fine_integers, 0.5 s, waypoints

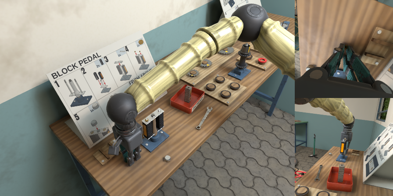R 771 -77 18, 0 -1 -100, 91 -42 0, 9. Camera 525 294 667, 31 -68 -66, -93 -37 -6
77068,-7687,1772,26437,16900,-62,948

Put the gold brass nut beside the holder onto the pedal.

77014,-8403,10260,21560,22917,-42,683
